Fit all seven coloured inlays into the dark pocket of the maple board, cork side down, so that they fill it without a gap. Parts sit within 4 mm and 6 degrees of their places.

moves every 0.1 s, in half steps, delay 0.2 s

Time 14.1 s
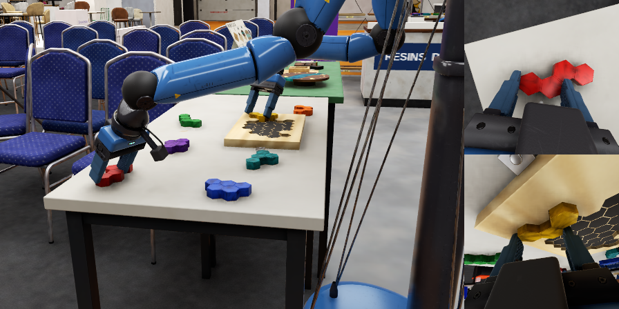C518 R516586610466586461575500434062e609528600 L431590492457584534561500579062e531517489

R500496500 L500496500
R500486500 L502488499
R500476500500498500500 L503474501
R498468501503496501500 L507460506500502500500
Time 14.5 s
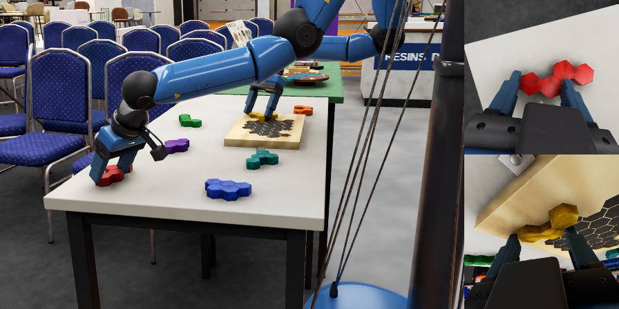C518 R516586610466586461575500434070e609528600 L431589492457584534561500579062e531517489

R493464505508494503479 L512448514502504499500
R481470508516488508500 L531454533502506499500
R467478509524480512500 L549464551500506500500
R450484516534470514500 L569478569500510500500
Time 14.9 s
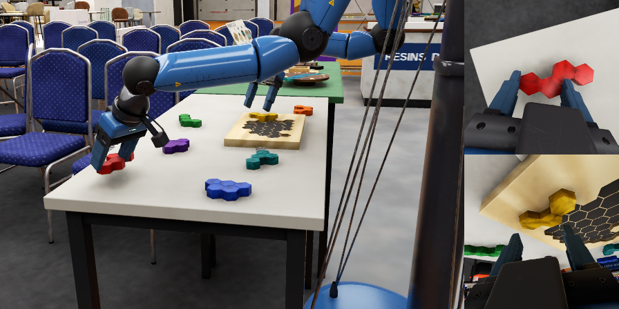C518 R516580611466586463577503436056e608528600 L432582493457584534563500578062e534519490

R437490519543464515500 L578484581500512500500
R427496521545464514500 L581490584500514500500
R421498523546462512500 L581494584502516499500
R418500522547462509500 L584498585502516499500
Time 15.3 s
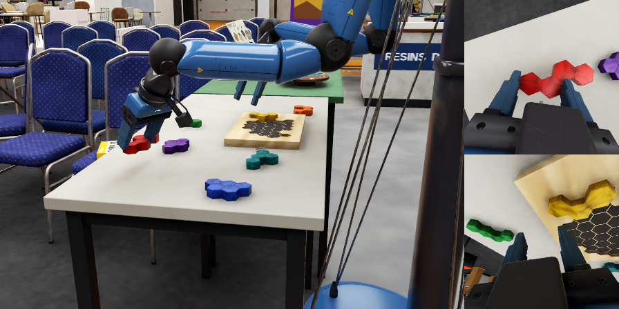C518 R505577614464590478587525458049e603528603 L446576508460584537568500574062e549525496

R418500522547462505500 L584500585502516499500
R421502523546462501500 L581500584502516499500
R421502523545462499500 L581500584502514499500
R423504523546462496500 L584500585500514500500
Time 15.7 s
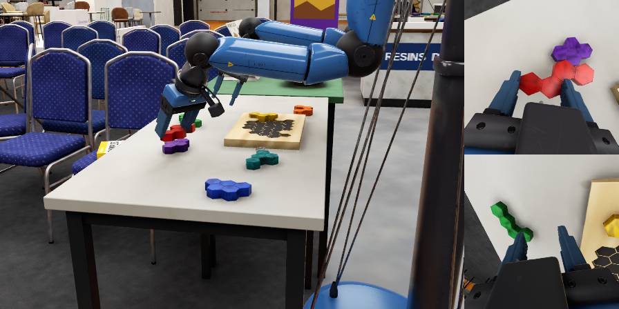C518 R487577619461592499592539496049e589527605 L464575526464584541576500565062e565528499

R424506520546462492500 L584500585500516500500
R430508520545462488500 L581502584502516499500
R440508518544464486500 L581504584502516499500
R452508515540468486500 L583504583502516499500
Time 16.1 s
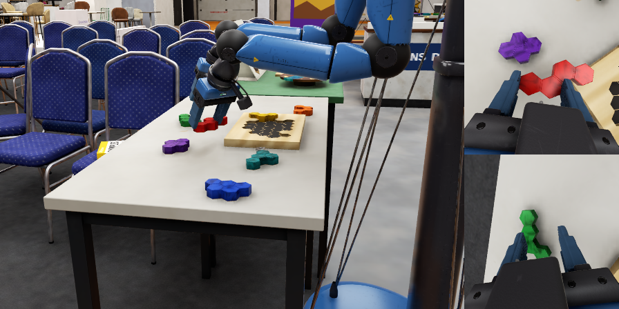C518 R467578624462590522587527540049e568522605 L485575547470584545583501556062e580528497

R466508512532474487500 L583504583502516499500
R481510508522482491500 L584504585502516499500
R491508504513490495500 L584504585502514499500
R498504501506496498500 L581506584502514499500
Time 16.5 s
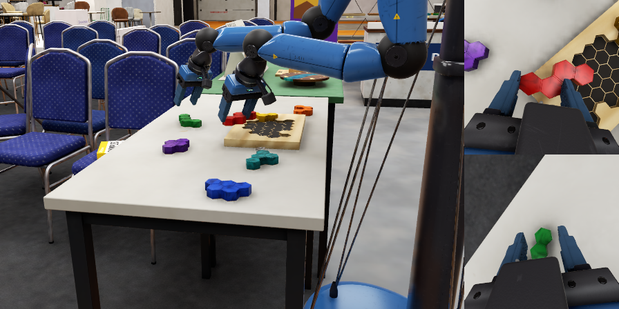C518 R458580627464586537578506562049e559517604 L501576563474584548588500547062e584527493

L580510580502514499500
L569510569500512500500
L556510557500510500500
L535512540
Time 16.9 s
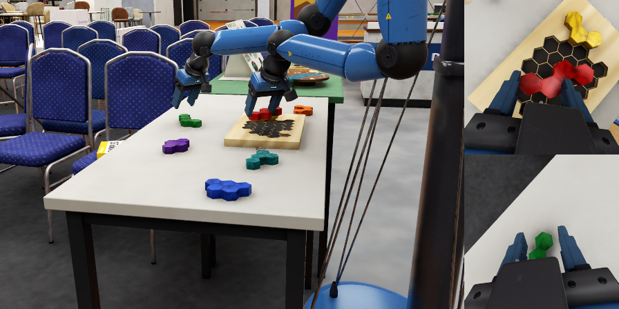C518 R457581627464584541575500566049e557516603 L521578583480584551593500536062e580527489

L520512522502504499500
R500500500 L508506510
hold
hold
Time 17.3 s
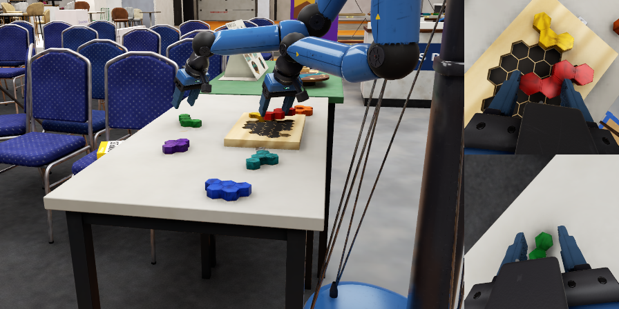C518 R457581627464584541575500566049e557516603 L528580590482584552595500533062e579528491

hold
hold
R499506503 L498502501
R497514503 L498504501
R498522501 L498508501
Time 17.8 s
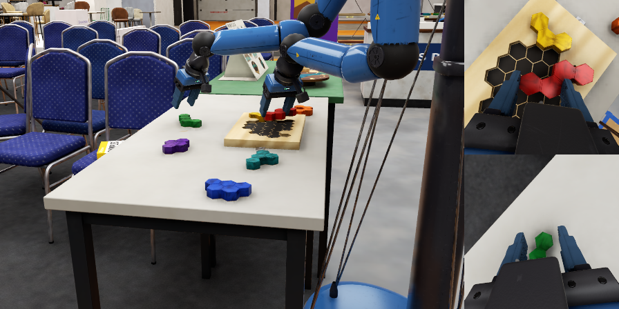C518 R457581627464584541575500566049e556516603 L528580590482584552595500532062e578528491

R499524498 L500514500
R502522499 L500518500
R502518499 L502518499
R500514500 L500512500
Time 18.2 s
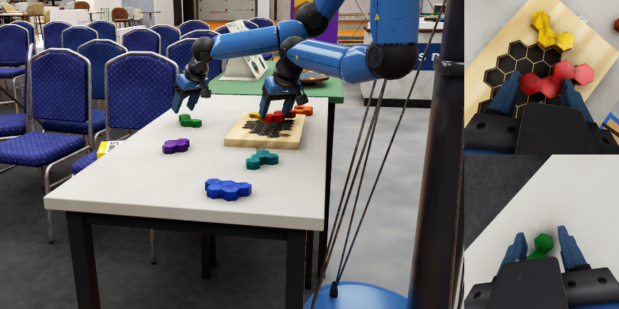C518 R457586628464584541575500566049e555515603 L527583591482584552595500532062e578528491

R500510500500500500460 L500510500
R500508500500500500460 L499508498
R500504500500500500460 L502506499
hold
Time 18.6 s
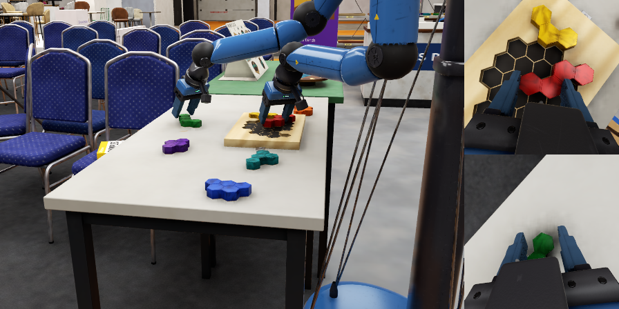C518 R457589628464584541575500566049e553514603 L527586591482584552595500532062e578528492

R500500500500500500462
hold
L500500500
hold
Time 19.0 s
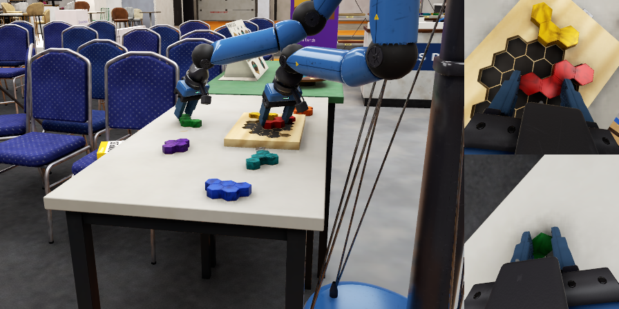C518 R457590628464584541575500566030e553514603 L527586591482584552595500533062e578528491

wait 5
R502500499
hold
hold
hold
L500500500500498500510
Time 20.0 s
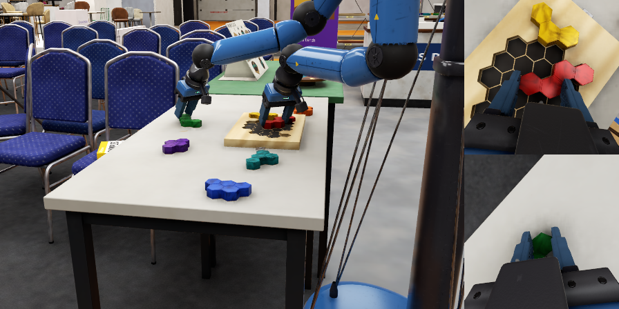C518 R457590628464584541575500566030e553514603 L527586591482584552595500532062e578528492

L500500500500498500508
hold
hold
R500492500 L500494500
R500482500 L500482500
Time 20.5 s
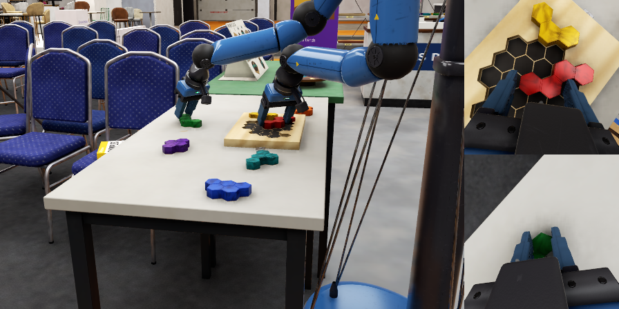C518 R457590628464584541575500566030e554514603 L527587591482584552594500533072e578528491

R501466497500496500500 L498466496
R505452496500490500500 L498452490
R518448486500478500500 L491452471497498499479
R536456470500464500500 L479462444497496499500
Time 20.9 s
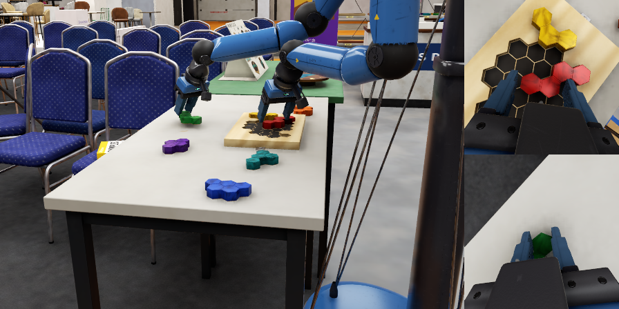C518 R457586627464584540574500567030e556516603 L527583590482584552594500533070e578528491

R555470454500452500500 L469474418497492499500
R573480440500442500500 L463484398496490500500
R585488433500436500500 L459492387496490500500
R588494430500436500500 L456496386496490500500
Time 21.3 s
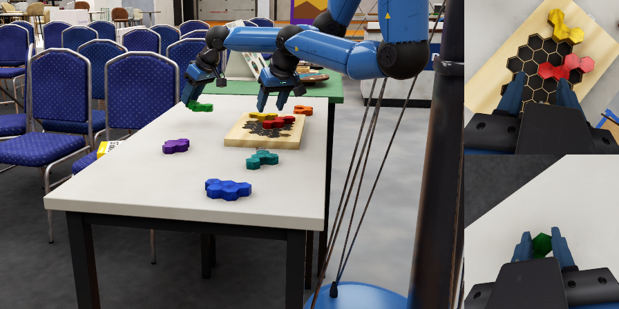C518 R466576620453584527550500587030e577525603 L522574576480585549593500537049e586526485

R588498430498436501500 L456500386495488498500
R591502431498436501500 L456502386493488499500
R593506430499436498500 L455504384493488499500
R592506428499436498500 L455506384492488497500
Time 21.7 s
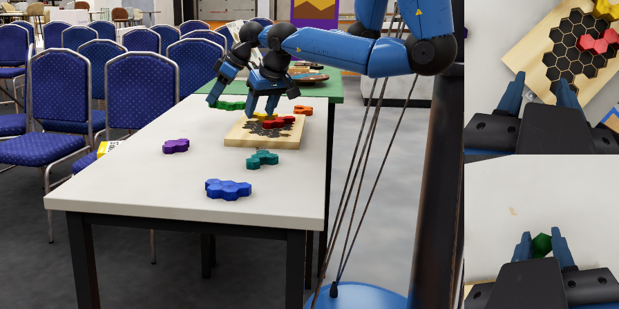C518 R483575606446584505509500600030e595528603 L514573554478586546590500543049e595525486

R592508428500436500500 L454506382492488497500
R591510431500436500500 L454508382492488497500
R583512438499440498500 L456510382491488495500
R570516450499446498500 L454510382491488495500
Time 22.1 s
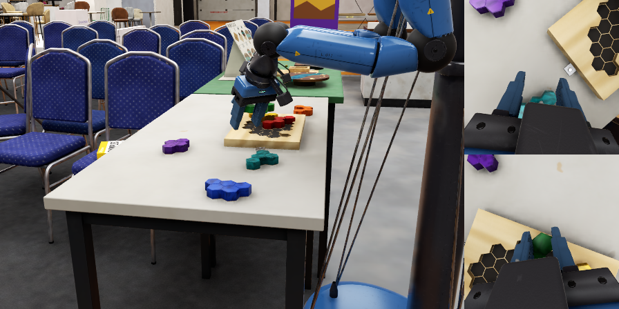C518 R504576591450584480462500592030e613527603 L504573528476589540586500551049e597525496

R552518464497456499500 L454514382491490495500
R530516477497472499500 L455516384491490493500
R515510490500486500500 L461518393491490493500
R505504496502494499500 L467520408491490495500
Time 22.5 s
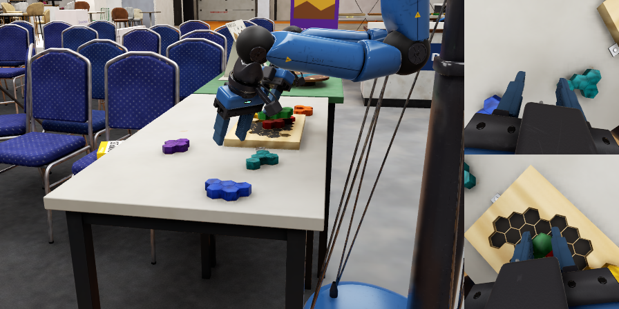C518 R519578580462584461429500570030e621526603 L495576503477591534582499558049e586527502

R502500499 L475520433492492497500
L484518461
L493512483
L500506494
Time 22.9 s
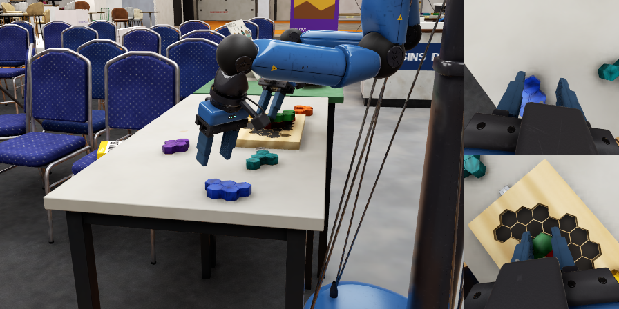C518 R521580578465584459424500565030e621526603 L487580482479594527577499563049e573528498

hold
hold
R499502498 L500508500
R497504499 L500516500
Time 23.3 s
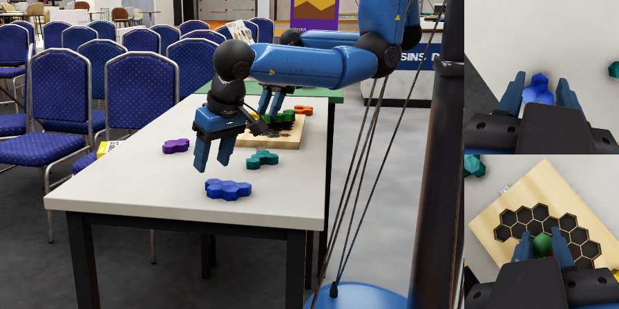C518 R521580579465584459424500565030e621526603 L487582481478594527577500563049e572528498

R498510501 L500522500
R500514500 L500524500
R502516499 L502522499
R502518499 L502520499
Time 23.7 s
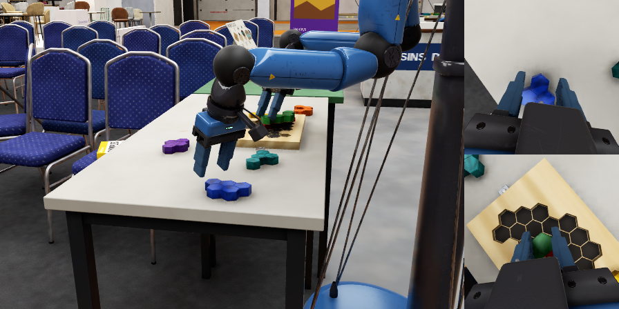C518 R521581578465584459424500565030e621526603 L487585481479594527577500563049e572528498

R500514500 L500516500
R500510500 L500510500498500501460
R501508502 L500506500498500501460
R501506502 L500504500500500500460
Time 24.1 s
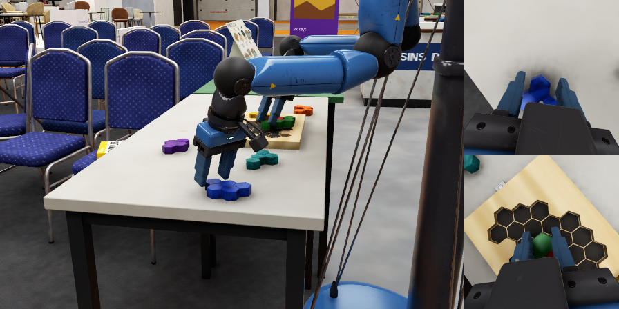C518 R521585578465584459424500565030e621526603 L487589481478594527577500563049e572528498

R500504500
L500500500500500500463
hold
hold
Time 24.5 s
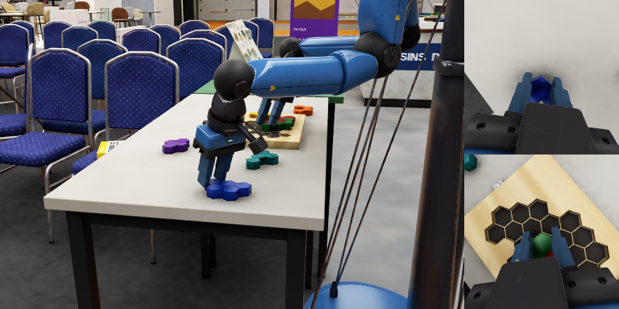C518 R521586578465584459424500565030e620526603 L487590481478594526577500563031e572528498

hold
hold
hold
hold
R500500500500500500510
R500500500500500500508
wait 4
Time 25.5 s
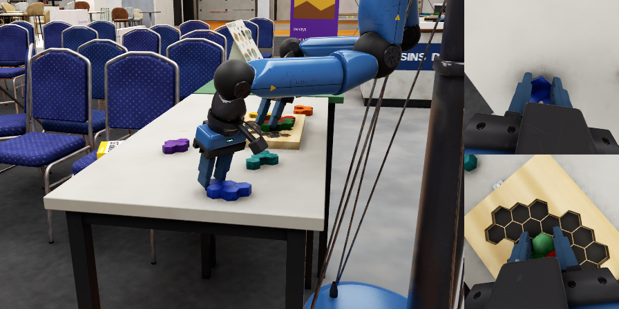C518 R521586578465584459424500565040e621526603 L487590481478594526577500563030e572528498

R500492500 L500494500
R500482500 L500482500
R501464502 L502466504
R502444504502504499500 L504452509500498500500
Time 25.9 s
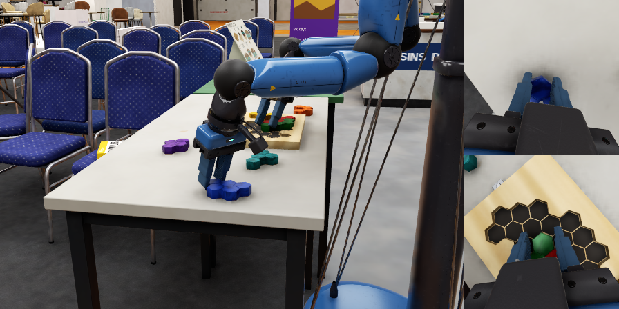C518 R521586578465584459424500565038e621526603 L487590481478594526577500563030e572528498

R500434515504512498500 L506450526500494500500
R498434533507518497500 L510458552500492500500
R496444560511524495500 L515470580500490500500
R494460591512530497500 L519480600502486499500
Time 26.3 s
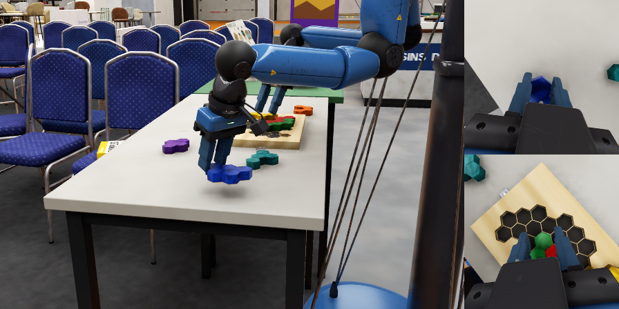C518 R521575580464585462427499568038e622526603 L488581483478594525576500565030e575528499

R491476610513534499500 L520488608502482499500
R492486618514536498500 L522492612500482500500
R493490621514536497500 L522496612500482500500
R493494621512536497500 L520498613503480501500
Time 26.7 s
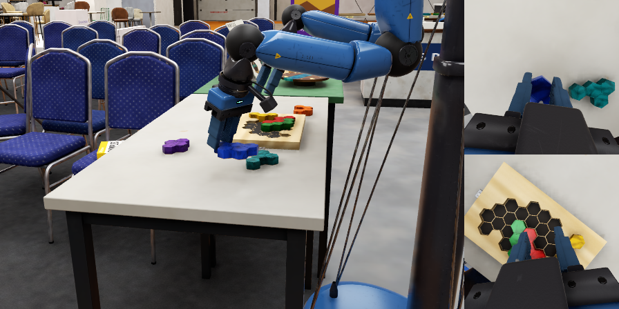C518 R519565598459589478443494582038e622526600 L491576504475594523568500573030e585527500

R493498621513536499500 L520498613503480501500
R493498621513536499500 L522500612502482499500
R493500621513536499500 L521502615502482499500
R493500621513536499500 L521502615502482499500
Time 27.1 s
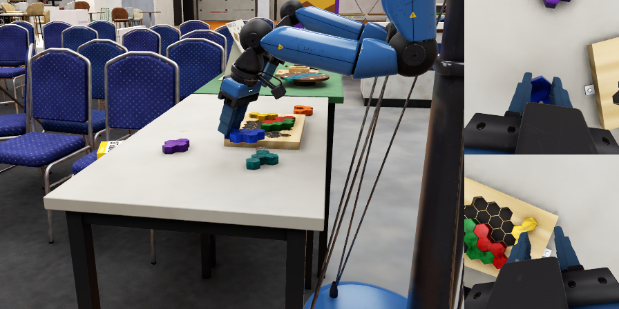C518 R518564625457590498467487594038e616527597 L496575528472594518557501582030e589527494

R494500613513534501500 L521502615502482499500
R495500595512530502500 L522504614500480500500
R498500570509522501500 L522504614500480500500
R498500544506516500500 L522504614501482497500
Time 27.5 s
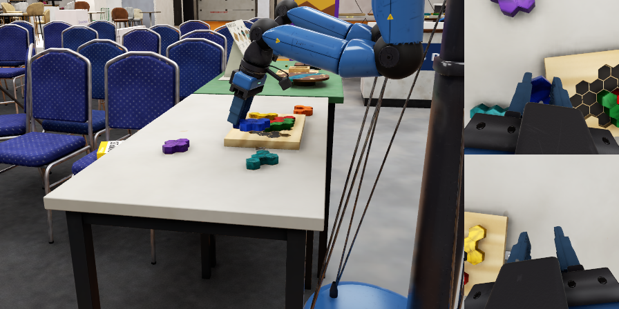C518 R517564653460590519496478597038e606528600 L501576556469594514543501590030e577528496

R499500524504508500500 L521506610501482497500
L521506610500482500500
L521508599500484500500
L517510584502488499500
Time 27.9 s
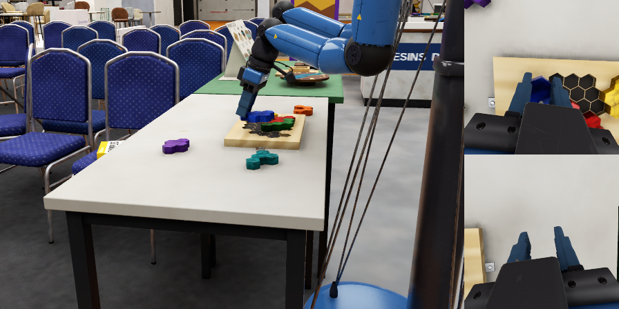C518 R516564662461589526505474596038e603528602 L506578581467594509529501596030e567527511

L511510560502492499500
L508510536502494499500
L504508516
L502502506
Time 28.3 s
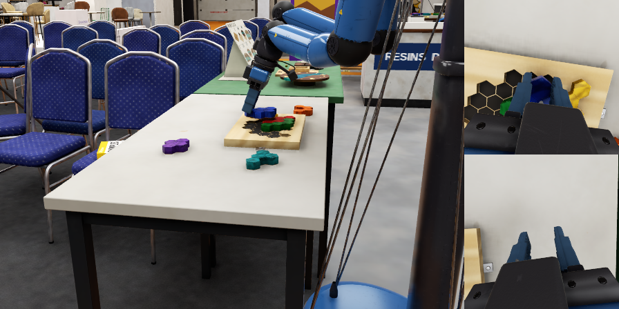C518 R516564662461588526505474596038e603528602 L509580597467594506521501598030e563525521

hold
hold
hold
L499502498
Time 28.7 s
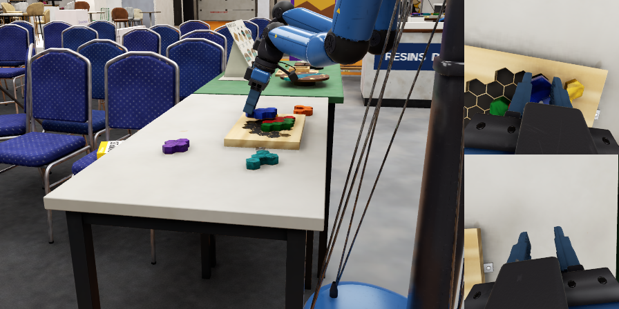C518 R516564662461588526505474596038e603528602 L510581599467594507520500598030e563524523

L499504498
L500508500
L502514499
L502518499
L500516500
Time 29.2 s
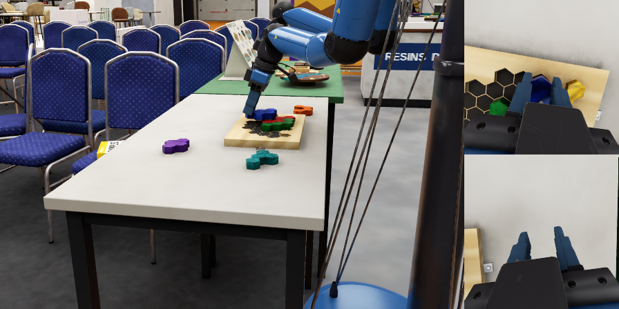C518 R516564662461588526505474596038e603528602 L509582599467594507520500598030e563524523

L500512500
L500510500
L500508500
L500506500
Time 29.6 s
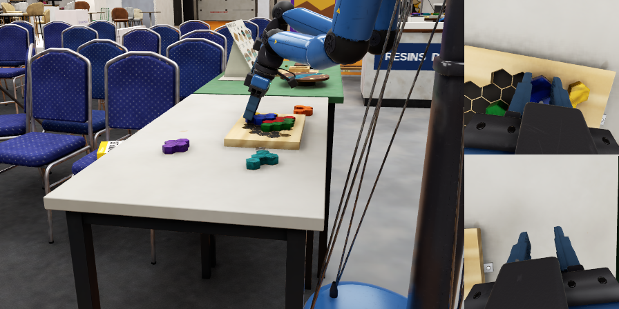C518 R516564662461588526505474596038e603528602 L510586599467594506520500598030e563524523

hold
hold
R500500500500502500500 L500502500500500500510
L500502500500500500508
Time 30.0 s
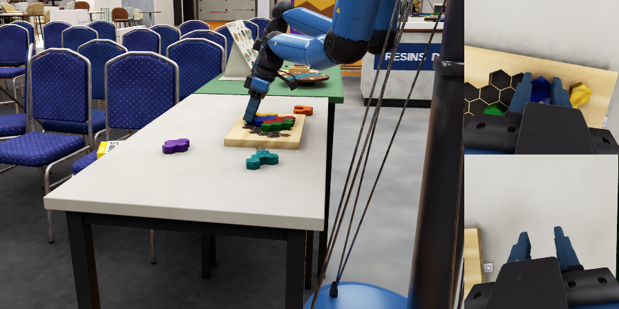C518 R516564662461588526505474596038e603528602 L510587599467594507520500598030e563524523

hold
hold
L500492500
L502482499
